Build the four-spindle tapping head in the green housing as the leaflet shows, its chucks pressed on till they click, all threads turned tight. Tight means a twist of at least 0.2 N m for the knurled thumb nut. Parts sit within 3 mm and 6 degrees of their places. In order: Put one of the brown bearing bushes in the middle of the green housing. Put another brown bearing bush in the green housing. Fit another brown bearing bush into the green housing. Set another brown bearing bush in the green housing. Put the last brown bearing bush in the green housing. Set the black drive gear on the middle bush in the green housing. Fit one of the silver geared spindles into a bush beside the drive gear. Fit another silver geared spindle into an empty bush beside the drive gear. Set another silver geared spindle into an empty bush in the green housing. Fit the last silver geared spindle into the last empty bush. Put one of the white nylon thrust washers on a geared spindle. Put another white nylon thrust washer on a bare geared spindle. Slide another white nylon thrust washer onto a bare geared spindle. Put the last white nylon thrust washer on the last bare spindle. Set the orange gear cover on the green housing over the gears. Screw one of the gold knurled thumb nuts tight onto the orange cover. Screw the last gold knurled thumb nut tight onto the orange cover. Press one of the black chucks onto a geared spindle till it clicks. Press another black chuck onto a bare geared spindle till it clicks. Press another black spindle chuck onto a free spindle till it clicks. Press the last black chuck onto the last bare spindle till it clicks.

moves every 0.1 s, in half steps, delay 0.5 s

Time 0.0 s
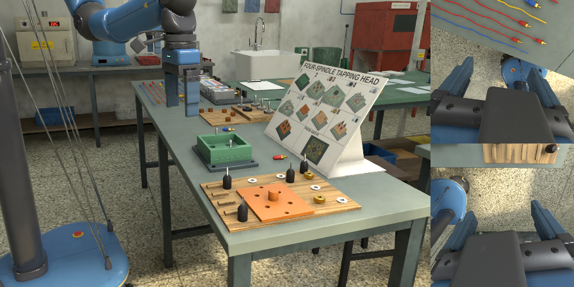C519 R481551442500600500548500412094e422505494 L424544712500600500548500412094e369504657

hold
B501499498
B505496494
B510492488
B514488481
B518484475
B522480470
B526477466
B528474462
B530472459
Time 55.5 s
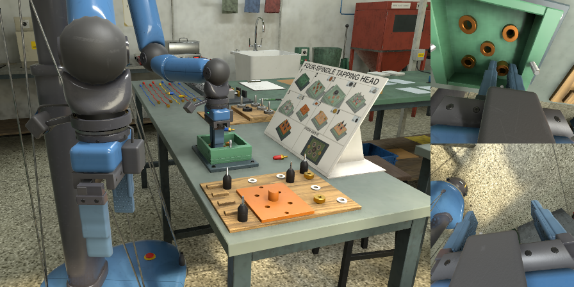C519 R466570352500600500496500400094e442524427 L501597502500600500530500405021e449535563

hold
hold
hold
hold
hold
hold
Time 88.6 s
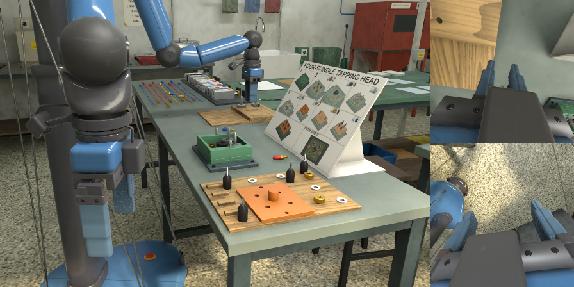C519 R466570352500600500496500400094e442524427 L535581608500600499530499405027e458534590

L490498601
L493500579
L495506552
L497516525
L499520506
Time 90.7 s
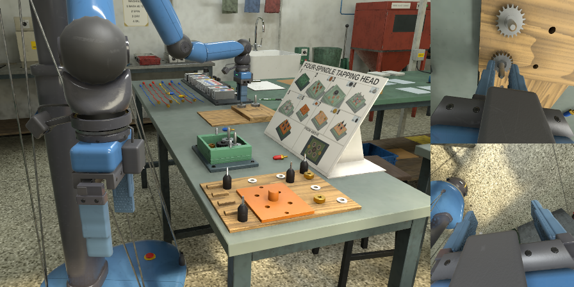C519 R466570352500600500496500400094e442524427 L530594653500600500530500405027e465528607

hold
hold
hold
hold
hold
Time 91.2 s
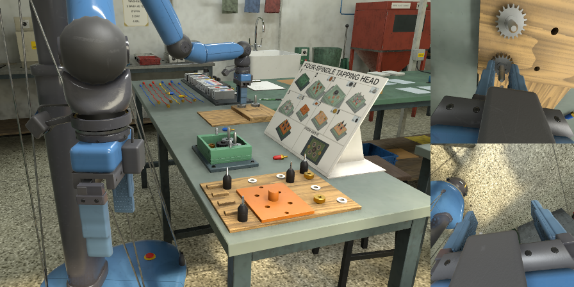C519 R466570352500600500496500400094e442524427 L530595653500600500530500405027e465529607

hold
L500480500
L499458496
L495434481
L488422461
L479436433
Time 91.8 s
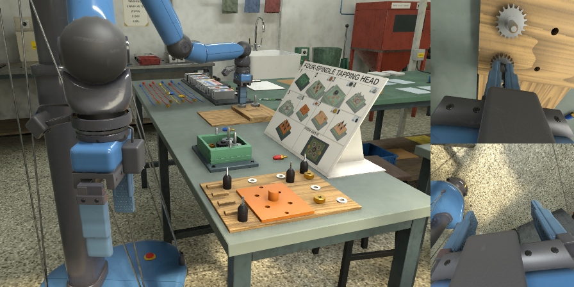C519 R466570352500600500496500400094e442524427 L530595653500600500530500405010e465529607

L472460411
L468480399
L468492396
L469498395
L469498395
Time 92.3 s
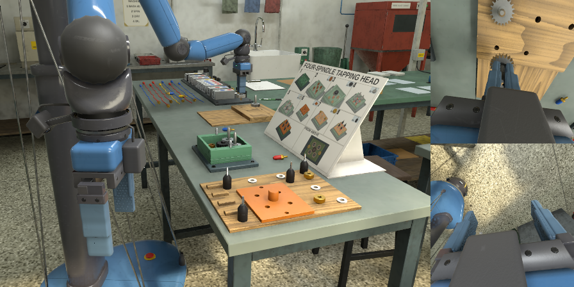C519 R466570352500600500496500400094e442524428 L528579645501600500530500405010e461532602

L468500396
L468500396
L468498393
L469498395
L469500395
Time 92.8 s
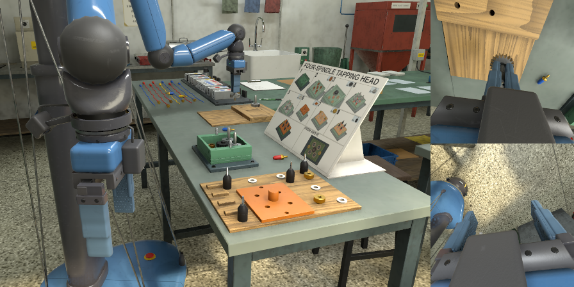C519 R466570352500600500496500400094e442524428 L519576617500600501530500405010e447537588

L469500395
L469498395
L471498394
L471498394
L471498394
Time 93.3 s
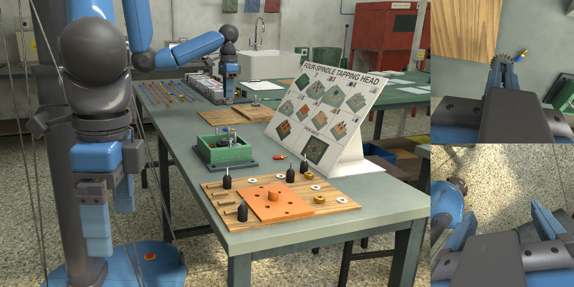C519 R466570352500600500496500400094e442524428 L511576588500600501530501405010e434539583

L471500394
L474500394
L475498393
L477498394
L480498399
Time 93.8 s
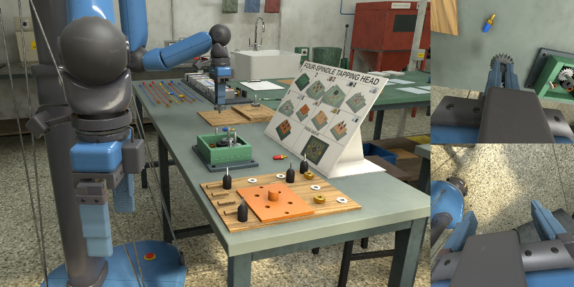C519 R466570352500600500496500400094e442524428 L502576560500600501530501405010e429539583

L488498406
L501504419
L510514431
L510534454
L506550478
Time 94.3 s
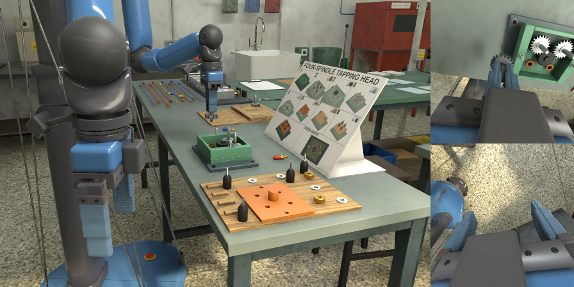C519 R466570352500600500496500400094e442524428 L496575532500600501530501405010e436539579

L502548493
L500534500
L498516501
L500504500
hold
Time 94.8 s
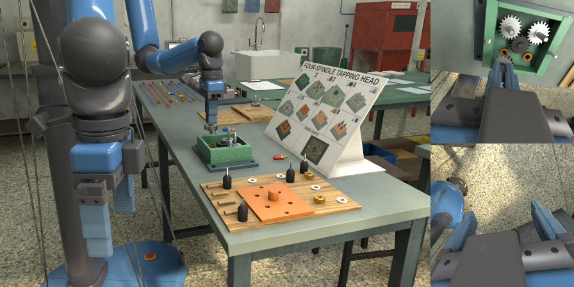C519 R466570352500600500496500400094e442524428 L497582516500600501530500405010e442537572

hold
hold
hold
L500508500
L500518500
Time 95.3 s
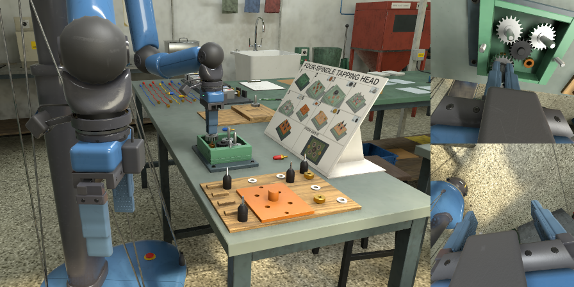C519 R466570352500600500496500400094e442524428 L497587516500600500530500405010e441538573

L500520500
L498518501
L498510501
hold
hold
L500502500500500500517
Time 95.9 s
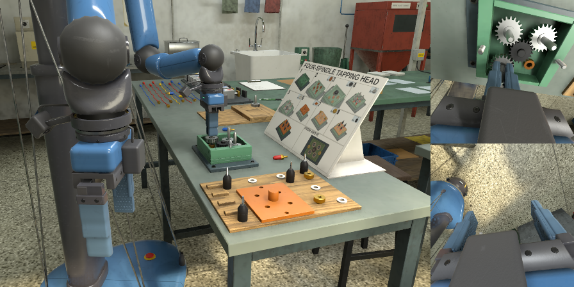C519 R466570352500600500496500400094e442524427 L497590516500600500530500405010e441538573

hold
hold
hold
hold
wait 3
L501476502
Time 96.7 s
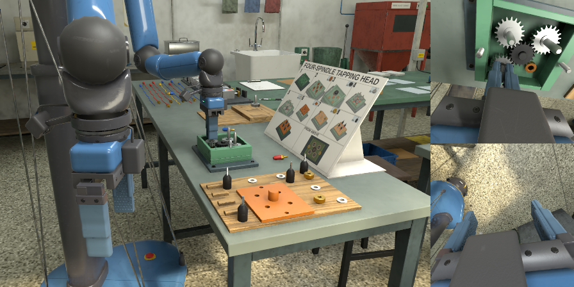C519 R466570352500600500496500400094e442524428 L497592516500600500530500405015e441538573

L505454504
L525446513
L545448529
L555466546
L558488562
L552498581
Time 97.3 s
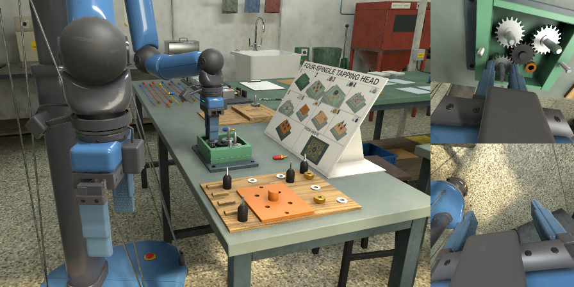C519 R466570352500600500496500400094e442524427 L497589516500600500530500405027e441538573

L545500594
L538500602
L535500604
L533500606
L531500605
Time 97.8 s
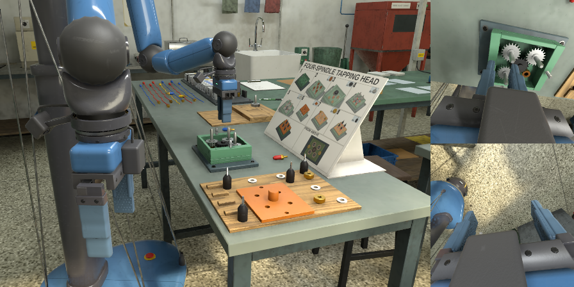C519 R466570352500600500496500400094e442524427 L510580528500600500530500405027e446537573

L531500605
L529498606
L529498606
L527500608
L527500608
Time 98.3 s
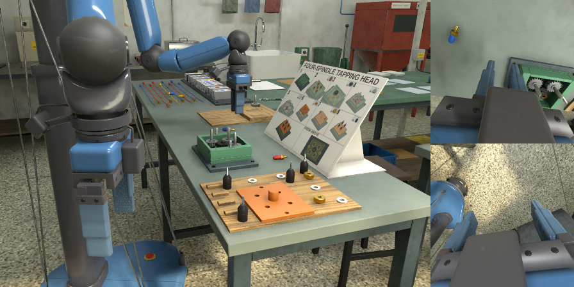C519 R466570352500600500496500400094e442524427 L521580556500600499530499405027e446537579

L526498606
L526498606
L527500608
L527500608
L526498606
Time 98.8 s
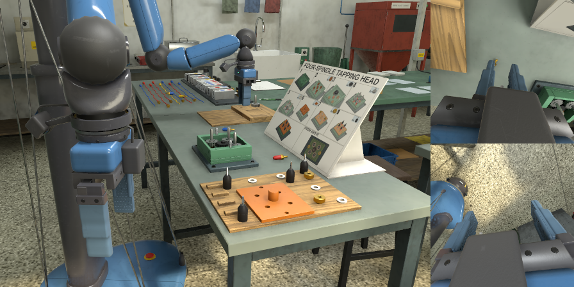C519 R466570352500600500496500400094e442524427 L528580585500600499530499405027e451537584

L526498606
L526498606
L526498606
L526498606
L528500605
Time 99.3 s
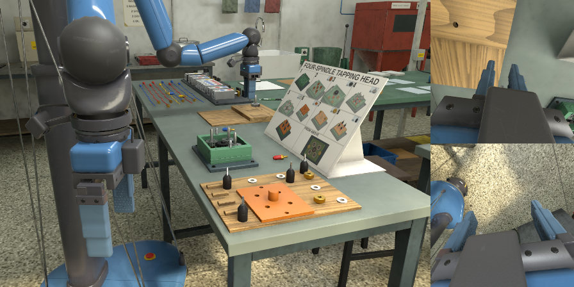C519 R466570352500600500496500400094e442524427 L536579614500600499530499405027e462533593

L524502597
L519504577
L512508551
L507516525
L502520506
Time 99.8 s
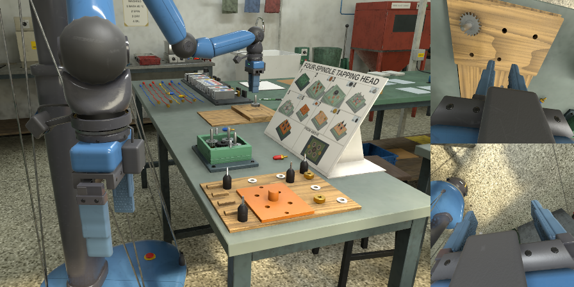C519 R466570352500600500496500400094e442524427 L543579643500600499530499405027e474524607

L500514497
hold
hold
hold
L498514501
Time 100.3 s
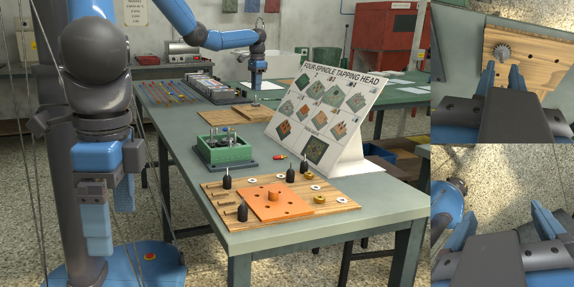C519 R466570352500600500496500400094e442524427 L547582659500600500530500405027e480517615

L498528501
L500538500
L500542500
L500536500
L500522500
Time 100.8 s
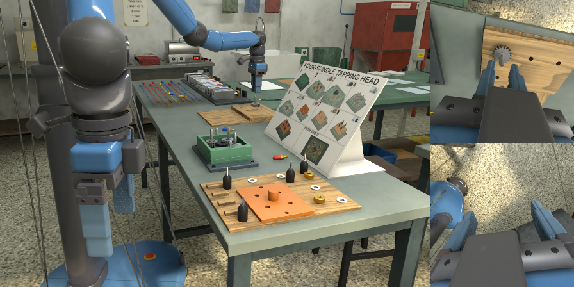C519 R466570352500600500496500400094e442524427 L547584658500600500530500405027e480517615

L500510500
hold
hold
L500500500500500500474
hold
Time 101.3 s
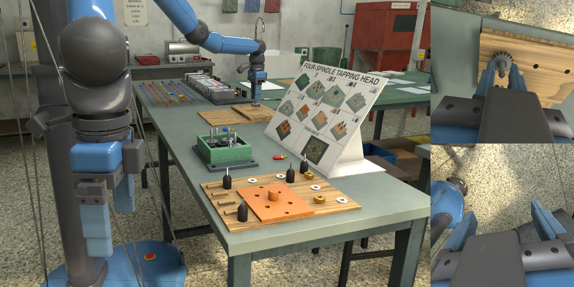C519 R466570352500600500496500400094e442524427 L547594658500600500530500405027e482515616

hold
hold
hold
hold
hold
hold
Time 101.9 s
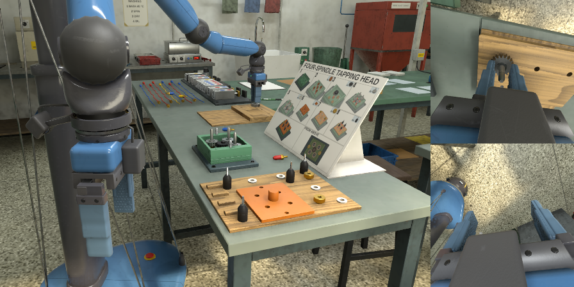C519 R466570352500600500496500400094e442524427 L547595658500600500530500405024e482515616

L499480498
L499456498
L492432493
L483418481
L469434463
L459462446
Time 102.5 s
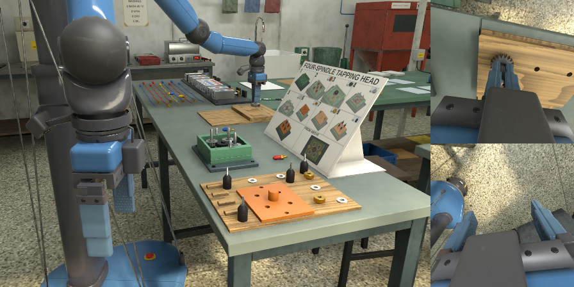C519 R466570352500600500496500400094e442524427 L547593658500600500530500405010e482516616

L457486425
L459496408
L463500400
L468500396
L471498396
